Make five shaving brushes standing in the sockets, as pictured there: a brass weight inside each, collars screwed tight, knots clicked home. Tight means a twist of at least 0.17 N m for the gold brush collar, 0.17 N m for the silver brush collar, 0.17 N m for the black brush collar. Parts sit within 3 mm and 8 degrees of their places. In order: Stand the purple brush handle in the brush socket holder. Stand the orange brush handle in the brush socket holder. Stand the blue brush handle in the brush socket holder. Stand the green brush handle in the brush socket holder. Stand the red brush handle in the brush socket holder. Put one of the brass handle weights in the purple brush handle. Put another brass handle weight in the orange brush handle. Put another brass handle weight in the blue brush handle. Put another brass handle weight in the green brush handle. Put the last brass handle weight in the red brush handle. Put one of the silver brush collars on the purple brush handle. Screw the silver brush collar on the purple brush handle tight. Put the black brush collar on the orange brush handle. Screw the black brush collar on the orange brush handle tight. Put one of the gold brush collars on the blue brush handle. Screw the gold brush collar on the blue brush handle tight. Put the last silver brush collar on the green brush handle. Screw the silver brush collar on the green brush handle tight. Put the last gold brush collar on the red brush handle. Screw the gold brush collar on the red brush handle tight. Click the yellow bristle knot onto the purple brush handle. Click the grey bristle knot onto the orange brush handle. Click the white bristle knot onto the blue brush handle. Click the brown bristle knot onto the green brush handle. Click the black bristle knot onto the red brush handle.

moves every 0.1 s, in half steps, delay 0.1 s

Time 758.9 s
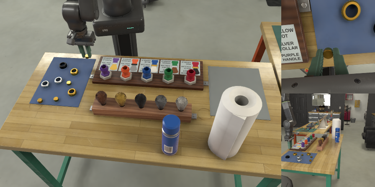C550 R428690464499600500401499514018e450541479

R585464446
R585466446
R588474446
R587482445
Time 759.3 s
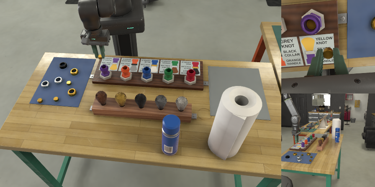C550 R447682453499600500401499514018e464537484

R587490445
R584496447
R567500459
R546500471
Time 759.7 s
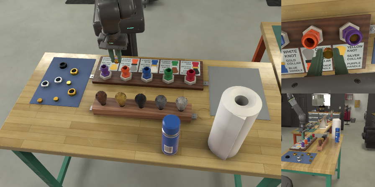C550 R466681441499600500401499514018e474540482

R522498486
R506498498
hold
hold
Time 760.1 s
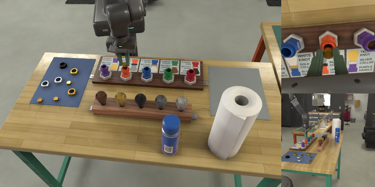C550 R471681438500600500401500514018e475540482

hold
hold
hold
R497500503
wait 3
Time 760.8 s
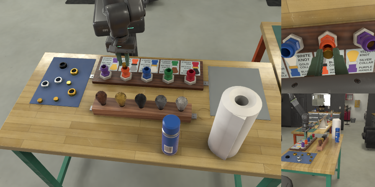C550 R470681438500600500401500514019e475540481

R501506502
R501516502
R501518502
R500514503
R500506503
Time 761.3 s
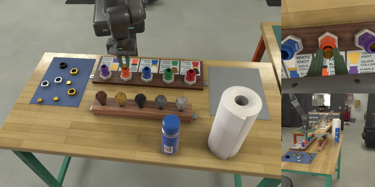C550 R471684438500600500401500514019e476542479

R498502501
hold
hold
R500498503500500500515
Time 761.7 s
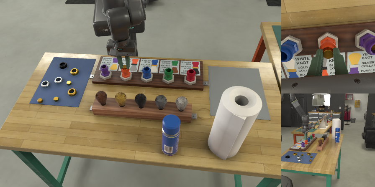C550 R471685438500600500401500514019e476543478

hold
hold
hold
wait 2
R498496501
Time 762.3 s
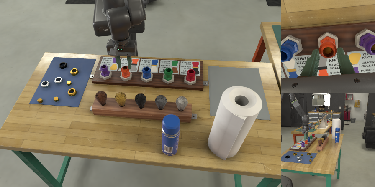C550 R471685438500600500401500514034e476543478

R490480501499496498500
R476464499499490498500
R448470500500480500500
R419488498500472500500
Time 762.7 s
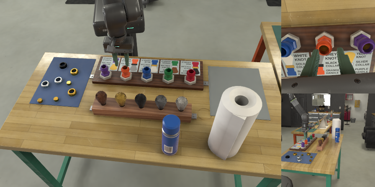C550 R465680438500600500400500505034e471539482

R401502495500468500500
R393510494500466500500
R391514495500464503500
R391518495500464503500
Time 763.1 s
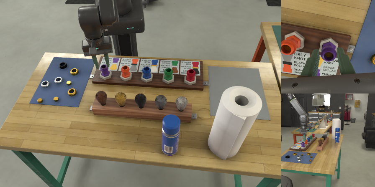C550 R442681436501600500402501480034e458541478

R394528495498462501500
R394536495498462501500
R398540497501464502500
R404540498501466502500
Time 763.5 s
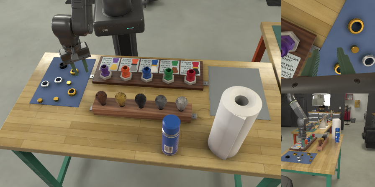C550 R421688435501600500410501456034e447546472

R422532498498472501500
R446520498498480501500
R474510501
hold
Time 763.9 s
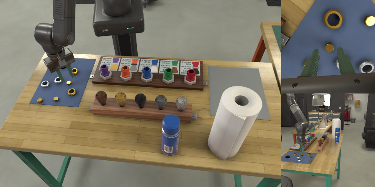C550 R406694434501600500420501440034e434553467

hold
hold
R501498502500498500500
hold
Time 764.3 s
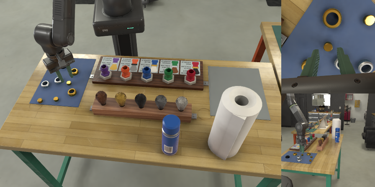C550 R406694434501600500420500440034e434553467

R501508502
R503524500
R502530499
R500524500
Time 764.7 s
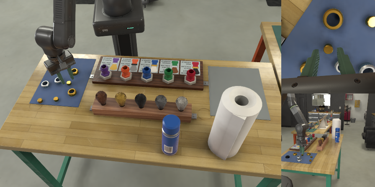C550 R406699434501600500420501440034e433557464

R501516502498500501481
R501508502
hold
hold
